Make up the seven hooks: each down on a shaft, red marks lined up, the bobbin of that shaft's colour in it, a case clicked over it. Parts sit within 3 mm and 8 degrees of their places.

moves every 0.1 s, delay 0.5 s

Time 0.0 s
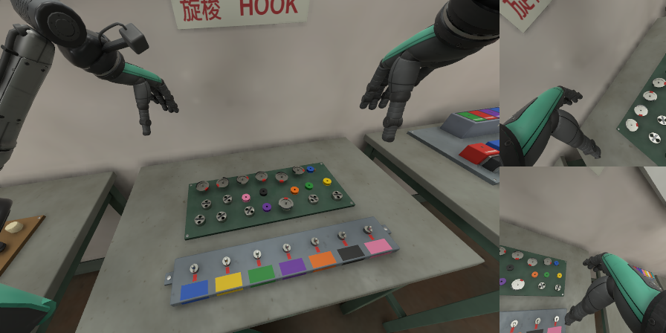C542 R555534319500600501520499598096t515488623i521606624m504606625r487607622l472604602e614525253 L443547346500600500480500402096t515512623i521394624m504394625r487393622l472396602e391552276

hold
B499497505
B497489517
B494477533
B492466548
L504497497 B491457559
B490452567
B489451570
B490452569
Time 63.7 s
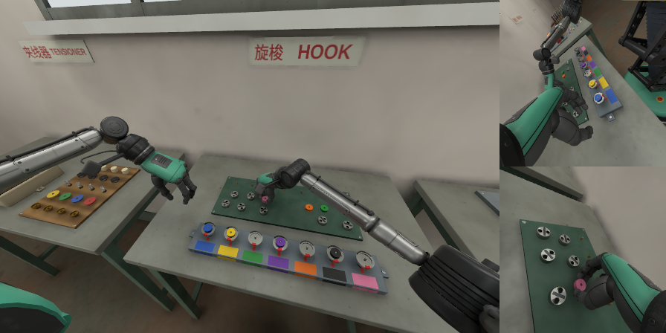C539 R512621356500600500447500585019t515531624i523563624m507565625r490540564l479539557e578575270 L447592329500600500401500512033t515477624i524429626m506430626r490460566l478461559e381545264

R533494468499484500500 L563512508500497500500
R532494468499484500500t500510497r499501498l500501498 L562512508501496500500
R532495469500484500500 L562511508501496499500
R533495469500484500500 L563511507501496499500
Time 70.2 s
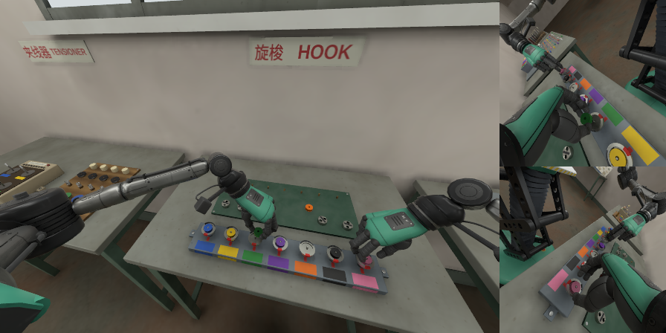C539 R573608298500600500400500498032t515523624i524570626m506571625r490540566l478540559e625557224 L503608313500600501408500539017t515471624i524438626m506438625r489457556l478458551e407562289

hold
L500503500
L500506500
L500507500
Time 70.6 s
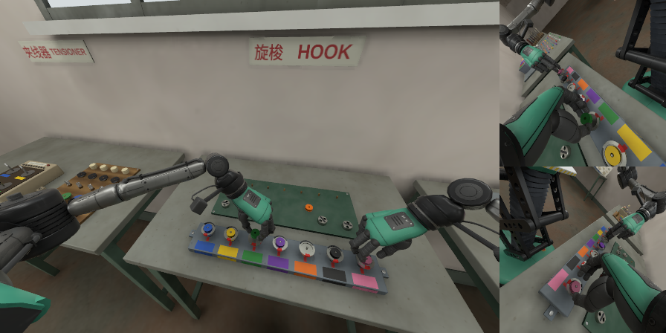C539 R573608298500600500400500498032t515523624i524570626m506571625r490540566l478540559e625557224 L502608312500600500408500540017t515471624i524438626m506438625r489457556l478458551e406562289

L500506500
L500504500
hold
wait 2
R496500507500503500500 L500501500t501494499i499504499m500503499
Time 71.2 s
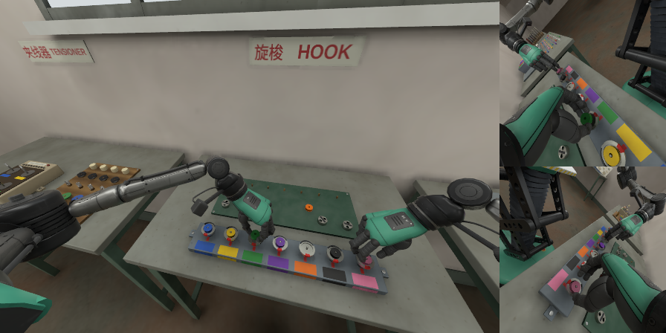C539 R573608298500600500400500498032t515523624i524570626m506571625r490540566l478540559e625557224 L502610312500600500408500540017t515471624i524438626m506438625r489457556l478458551e406563288

R492500516500507500500 L500503500t500499500i500501500m500501500
R488501525500511500500 Lt500501500i500499500m500499500
R486501531500514500500 Lt500501500i500498500m500498500
R485501533501516500500e492508520 Lt500502500i500497500m500497500
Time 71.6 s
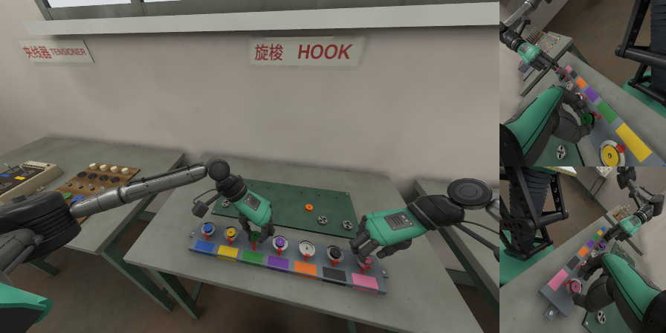C539 R573608298500600500400500498032t515523624i524570626m506571625r490540566l478540559e625557224 L502612312500600500408500540017t515471624i524438626m506438625r489457556l478458551e406563288

R485502533501516500500e491507521 L499499500t500502500i500497500m500497500
R485503533500516500500e490508521 L499495499t500507500i500491500m500491500r500502504l500501503
R485505534500516500500 L499491502t500505500
R485506534501516499500 L495491514500496500500i499495500m500495500r500502507l501502506
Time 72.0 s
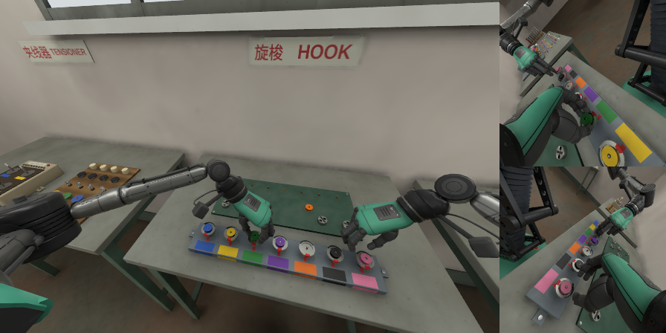C539 R569608306500600499401500510032t515523624i524570626m506571625r490540566l478540559e623560228 L502612312500600500408500540020t515473624i524437626m506437626r489457556l478458551e406563288

R485506534501515499500 L489494528500492500500r500500504
R484506533501515500500 L483497544500487500500r500500504l500500503e496492501
R484505534501516500500 L478499555500483500500l500500502e498492502
R485506533501515500500 L476504560500481500500r500500502e502496503
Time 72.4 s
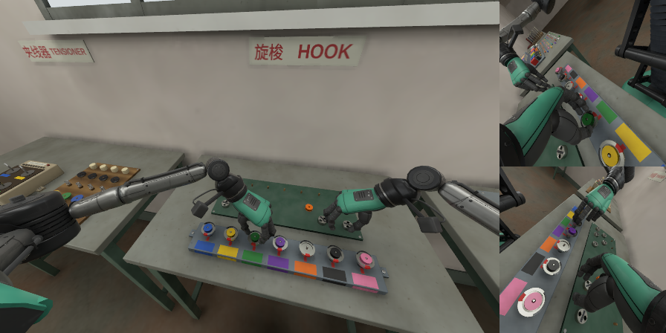C539 R563609320500600499406500533032t515523624i524570626m506571625r490540566l478540559e619563237 L502611312500600500408500540031t515477624i524430626m506430625r490458558l478459552e406563288

R487505530501514500500 L477509560500482500500r500500502e506500504
R490505523500511500500 L478511558501482500500l501500501e510501506
R493503516500508500500 L479510554501483500500r500501501e512501507
R497501508 L484507542501487500500e511500507
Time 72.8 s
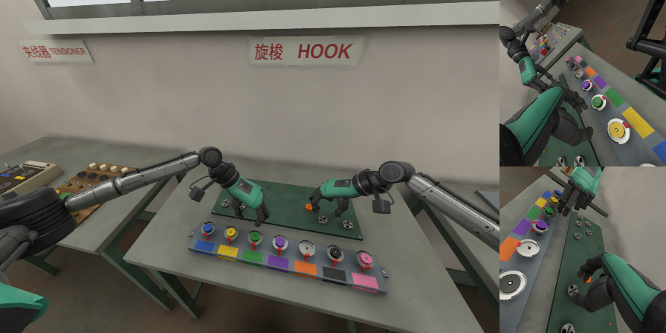C539 R556612334500600500415500553032t515523624i524570626m506571625r490540566l478540559e612567246 L496609326500600500404500527036t515479624i524428626m506427625r490459563l478460557e405561289

L489506529501491500500
L495503515
L499500505
hold
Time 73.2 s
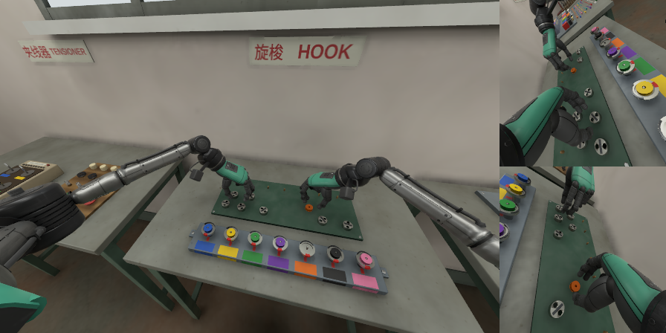C539 R551614346500600499426500567032t515523624i524570626m506571625r490540566l478540559e605569254 L486613351500600499400500500036t515479624i523428626m506427625r490459566l478461559e408560290

hold
hold
hold
hold
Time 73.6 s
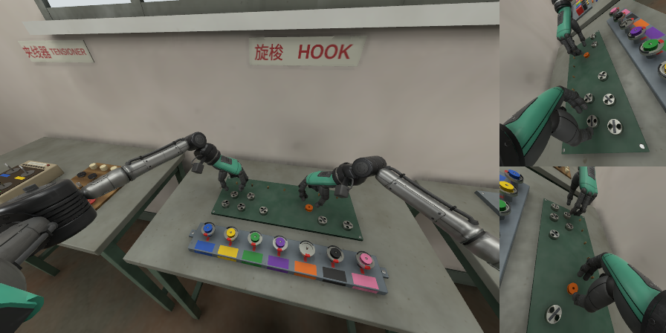C539 R550614347500600500427500569032t515523624i524570626m506571625r490540566l478540559e604569256 L482615361500600500401500490036t515479624i523428626m506427625r490460566l479461559e411560293

R500516500 L499516499
R500529500 L499530499
R500524499 L500525499
R500508500
hold
Ri500501500
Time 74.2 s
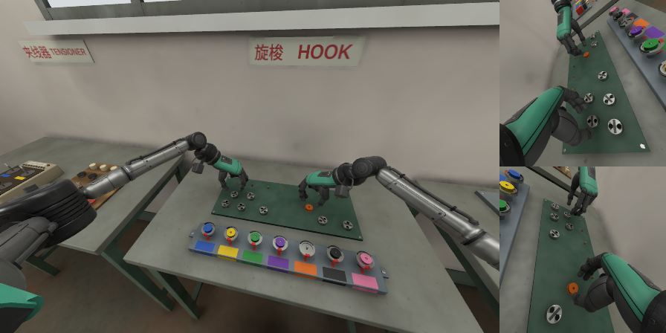C539 R550614347500600500427500569032t515523624i524570626m506571625r490540566l478540559e604569256 L482615361500600500401500490036t515479624i523428626m506427625r490460566l479461559e411560293

hold
hold
Rt500505500i500493500m500495500 L500500500500501500500t500494500i500507500m500506500
R500500500500499500500t500511500i500487500m500489500 Lt500488500i500513500m500512500
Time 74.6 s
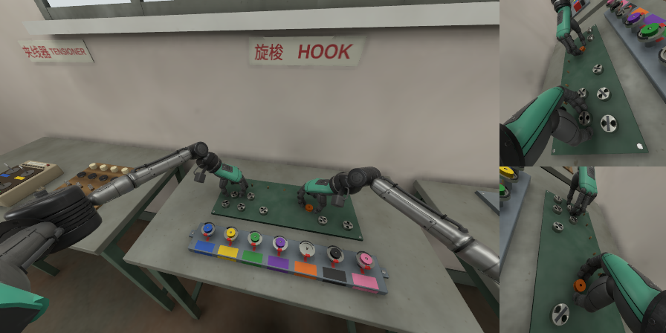C539 R550623347500600499427500569032t515523624i524570626m506571625r490540566l478540559e603572255 L482623361500600500401500490036t515479624i523428626m506427625r490460566l479461559e413564292

Rt500511500i500488500m500488500 L500499500500501500500t500488500i500510500m500512500
R500500500500499500500t500506500m500495500 Lt500499499i500503499m500501499
Rt500503499i499498499m500499499 Lt501494498i499503498m500501498
R500498500t501509497i499496498m500498498r500500498l501500499 L500498500t501488496i499505498m500504497r500500497l500500498
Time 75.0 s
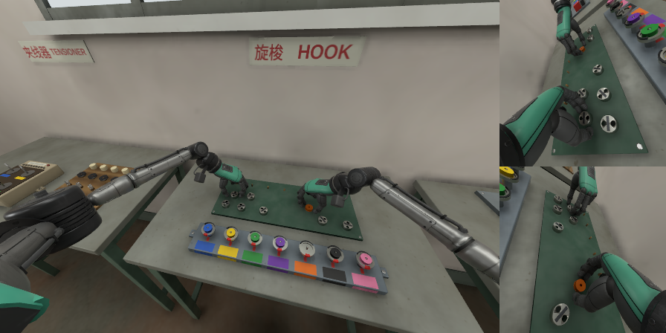C539 R550623347500600500427500569033t515523624i524571626m506571625r490540566l478540559e603572255 L482623361500600500401500490036t515479624i523428626m506428625r490460566l479461559e413564292

R500487500t501514495i499494497m500495497r500500497l501500497 L500486500t502485496i499507498m500506498l501500497
R499475498501499500500 L499474498500501500500r500500497
R496475488501494500500t502514496i498492497m500493497r500500497 L494474488501504498500m500507498r500500497l501499498
R493482476500488500500i498492498r500500497l500500498 L488481475502508495500i499508498l501500498
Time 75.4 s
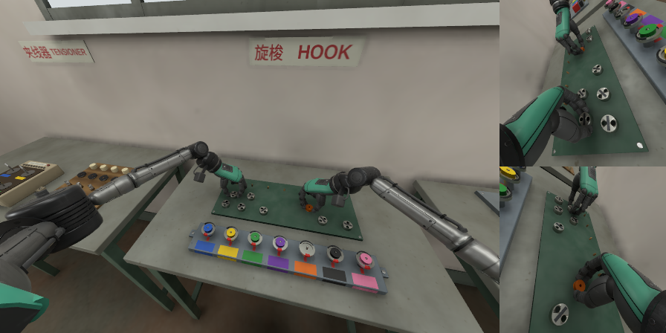C539 R550623347500600500426500568019t515528625i524561626m506563626r490540566l478540559e602572255 L482623361500600500400500491025t515475625i524436626m506434626r490460566l479461559e413564293

R488483463500480500500l500500498 L482482461504513492500r500500497l500500498e462493475
R484481454500475500500t502513497m500493498r500500497l500501498 L478480451505516490500e457489468
R483486449499473500500 L475486447505518490500r500499497l500500498e458488463
R483494448499473500500r500501497l500501498 L475495446506518490500e463486463
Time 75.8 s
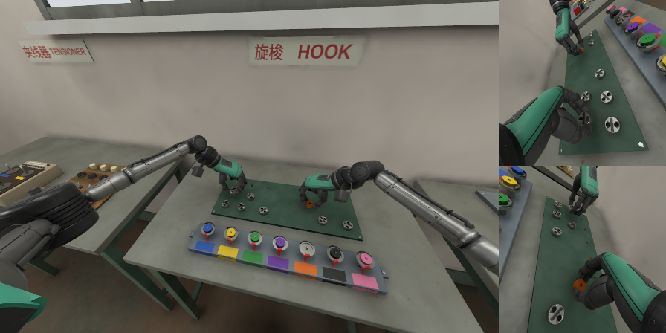C539 R550616346500600500425499567018t515530624i524562625m506563625r490540563l479540556e603570255 L482616360501600500400501492023t515473624i524436626m506434625r490460563l479461556e412562292

R484499451499473500500 L477500448506517490500r500499498l500499498
R485500455499475500500 L479501452506516491500
R488499464499481501500r499501499l500501498e504498494 L483501463505513493500r500499498
R491500475499487501500e503497496 L488502474504509496500
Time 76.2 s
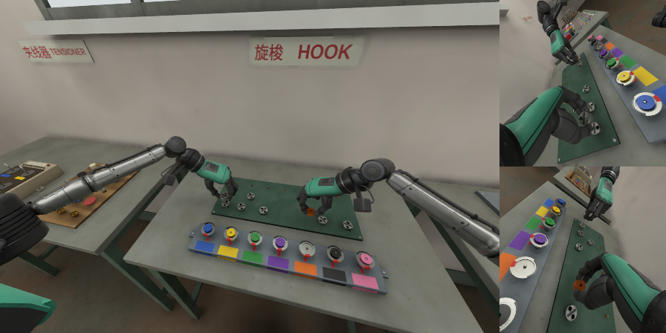C539 R545609330500600501409500542018t515530624i524561626m506563625r491540559l479540554e609569250 L475609344512599506401512512023t515473624i524436626m506434626r490460560l479460554e398559283

R496500487499493500500 L494502487502505498500r500499499l500499499
Rt501514496r500501499
hold
Lr499499499
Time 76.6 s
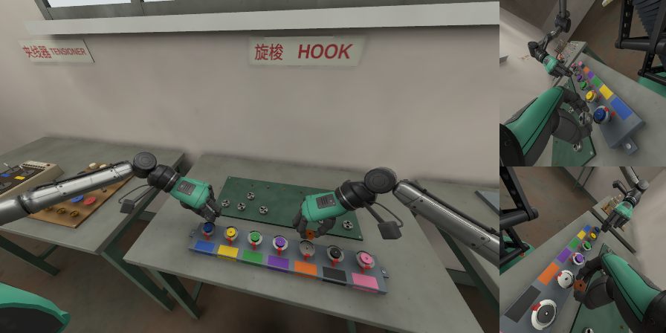C539 R539608310500600501400500507018t515529624i524561626m506563625r491541557l478541552e612568245 L466608323527596511409522536023t515473624i524436626m506434625r490459557l478459552e384551267

R500500500
hold
hold
R499503500 L500504499
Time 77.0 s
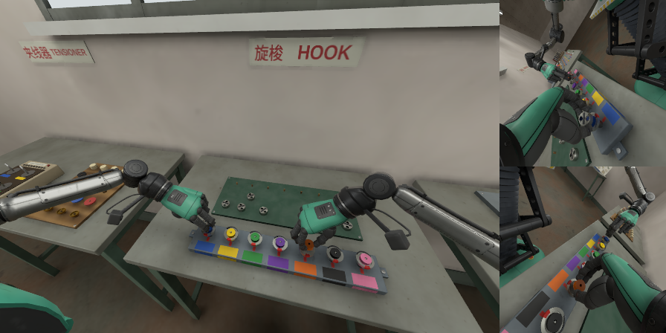C539 R537608306500600500400500498018t515529624i524561626m506563625r490542556l478542551e613568244 L464609318530594512412523542023t515473624i524436626m506434625r490458556l478458551e380547262

R499506500 L501508499
R499507500 L504507500499500501500
R500506500 L506503502499500503500
R500504500 L507500502497500509500
L506500502494500516500
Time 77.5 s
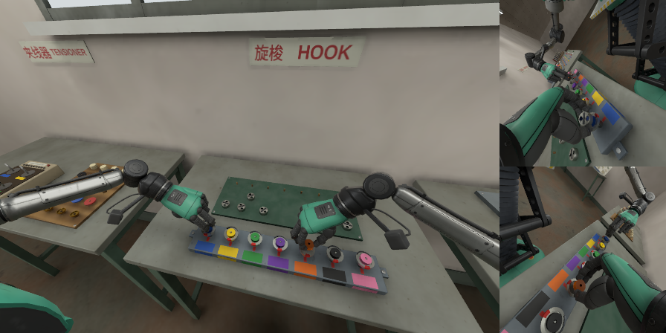C539 R537609306500600500400500498018t515529624i524561626m506563625r490542556l478542551e613568244 L464609318530595512412523542023t515473624i524436626m506434625r489457556l478458551e381547262

R500500500 L505501502493500520500
L504502502493499519500
L502501501496499512500
hold
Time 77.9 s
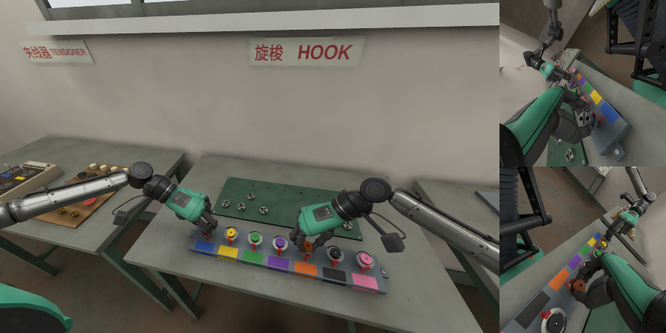C539 R537611306500600500400500498018t515529624i524561626m506563625r490542556l478542551e613569244 L466611318527596510411521542023t515473624i524436626m506434625r489457556l478458551e382549264

hold
L500499500
Rt502511497i499495498m500495498r500501500 Lt502490498i499506499m500505498
R500501500t501504499i500498499m500498499r500501500 L500500500t501497499i499502499m500502499
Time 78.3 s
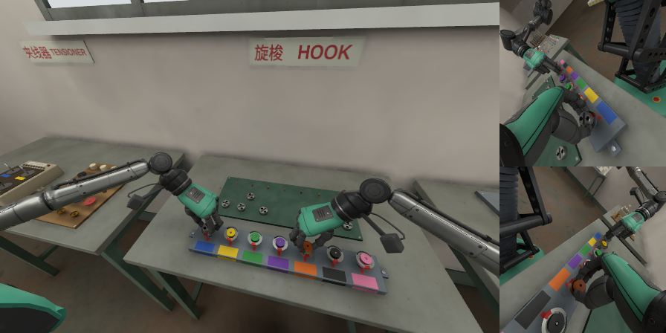C539 R537612306500600500400500498018t515529624i524561626m506563625r490542556l478542551e612569244 L467612319502600500408502540023t515473624i524436626m506434626r489457556l478458551e387554271

R500503500t500499500i500501500m500501500r500499500 L499501499t500501500i500499500m500499500
Rt500499500i500501500m500501500r500499500
Rt500498500i500502500m500502500 Lt500501500i500498500m500498500
Rt500498500i500503500m500503500 L500500500t500502500i500498500m500497500
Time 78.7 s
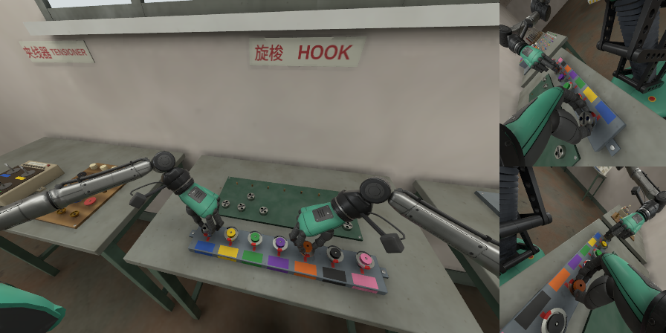C539 R537612306500600500400500498018t515529624i524561626m506563625r490542556l478542551e612569244 L467612319500600500408500540023t515473624i524436626m506434626r489457556l478458551e388555273

Rt500495500i500507500m500506500r500500501l500499501 L500499500t500505500i500493500m500494500r500501501l500501501
Rt500494500i500509500m500508500r500498503 L500492500m500496500r501503503l500500503
Rt500496500r500499506l501498505 L502485499t500502500i499496500r500502506l501502505
Rm500503500l501499504 L510488497r500501504l501501503
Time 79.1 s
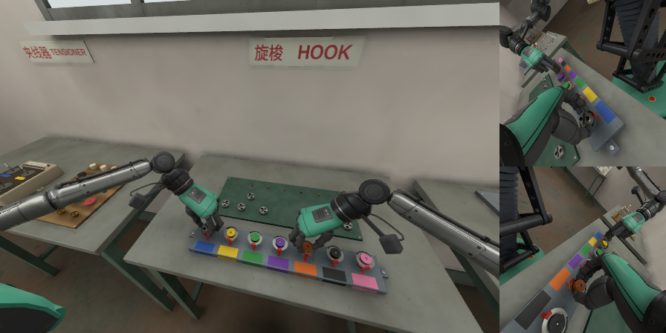C539 R537612306500600500400500498021t515527625i524563626m506564626r490542556l478542551e612569244 L466613319500600500408500540026t515475624i525434626m507433626r489457556l478458551e388555272

Rr500500503l501498504 L518496493r500500503l501501504
Rr500500502l501498503 L516501494r500499504l501501504
Rr500500502l500499503 L509502497l501501503
Rm500499500r500500502l500500502 L503506499r500499503l500500502
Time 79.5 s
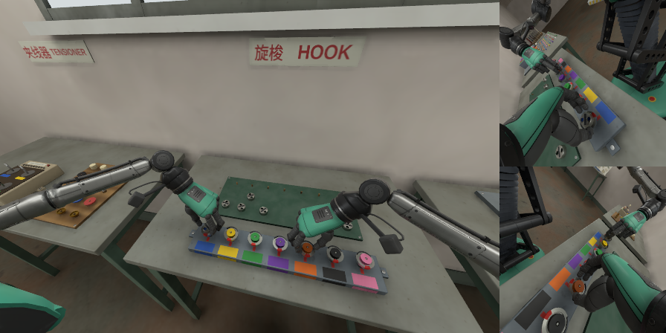C539 R537613306500600500400500498034t515522625i524571626m506571625r490541558l478541552e612569244 L466610319500600500408500540036t515479624i524428626m507428626r490460558l478459553e388555272

Rr500500502 L501511499r500500502l500500501
Rr500500502l500501501 L500514500
L499518499
L499517500
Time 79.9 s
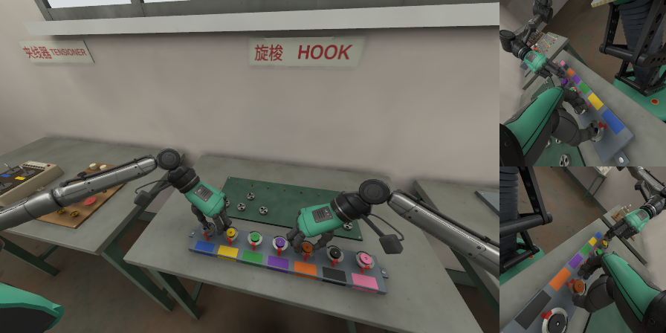C539 R537613306500600500400500498037t515521625i524573626m506573625r490540563l479538557e612569244 L472609317500600500408500540036t515479624i524428626m507428626r490460563l479461558e389556274

L499517500t499499501
hold
hold
L498517500497501498500
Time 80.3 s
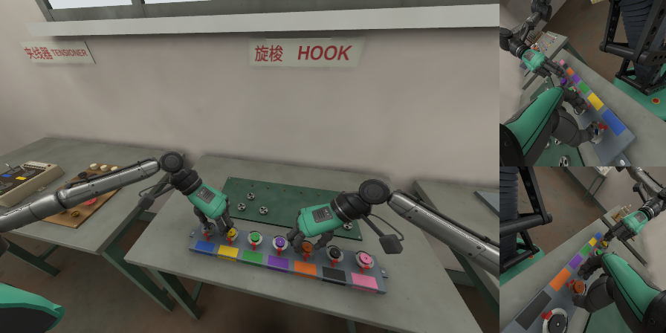C539 R537612306500600500400500498036t515521625i524573626m506572625r490541565l479539559e612569245 L473611318500600502408499540037t515479624i524428626m507428626r490459566l479461560e390557275

Lt499499502
R500500503 Lt499499502
R500501505
hold
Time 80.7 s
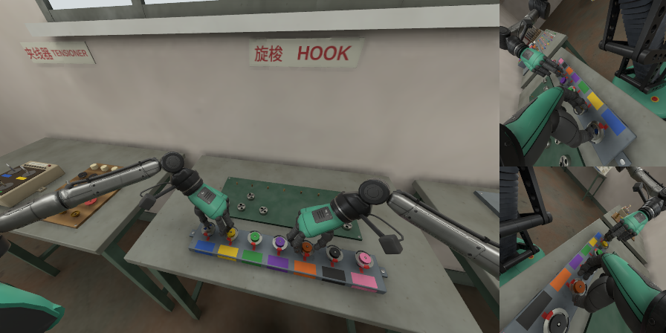C539 R537613306500600500400500498036t515521625i524573626m506572625r490541566l479539559e612569245 L473611318498600502408497540037t516479624i524428626m507428626r490459566l479461560e390557276

hold
Lt498499501
hold
R499498502 L499512500
